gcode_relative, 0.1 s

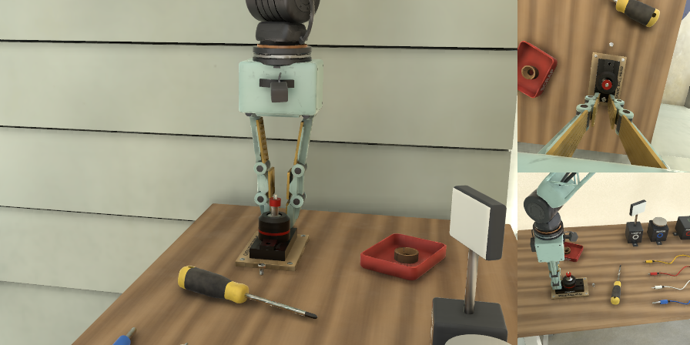R 779 -426 904, 0 0 -100, 0 100 0, 22. Camera -237 -620 1234, 94 21 -25, 22 -98 0

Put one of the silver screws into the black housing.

G91 G1 X0.0 Y0.0 Z0.0 A0.0 B0.0 C0.0 S31.6
